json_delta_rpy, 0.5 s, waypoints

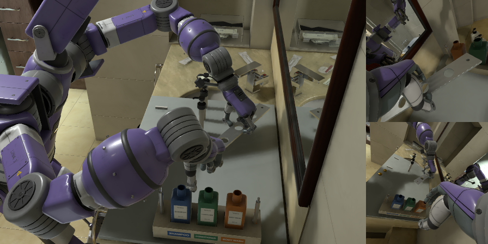R 520 -275 346, 0 0 -100, 34 94 0, 50, tips 15 14 124, 23 79 125, 7 79 126, -10 40 66. L 601 70 210, 0 0 -100, -83 56 0, 23, tips 17 -20 107, 17 -72 107, 6 -45 63, -10 -42 56. Base. Camera 570 -843 921, -12 79 -60, 99 15 0

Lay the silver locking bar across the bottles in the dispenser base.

{"right": {"position": {"x": -0.1, "y": -0.1, "z": -0.7}, "thumb": {"thumb_x": 0.0, "thumb_y": -0.7, "thumb_z": -0.8}, "index": {"index_x": 0.0, "index_y": 0.1, "index_z": 0.0}, "middle": {"middle_x": 0.0, "middle_y": 0.1, "middle_z": 0.0}, "ring": {"ring_x": -0.1, "ring_y": 0.4, "ring_z": -0.2}}, "left": {"position": {"x": -43.4, "y": -139.9, "z": -0.4}, "rotation": {"roll": -0.1, "pitch": 0.1, "yaw": -33.8}, "grip": 0.08, "thumb": {"thumb_x": 0.4, "thumb_y": -11.9, "thumb_z": -3.8}, "index": {"index_x": 1.9, "index_y": 11.7, "index_z": -4.3}, "middle": {"middle_x": 0.0, "middle_y": -0.1, "middle_z": 0.0}, "ring": {"ring_x": 0.0, "ring_y": 0.0, "ring_z": -0.1}}}
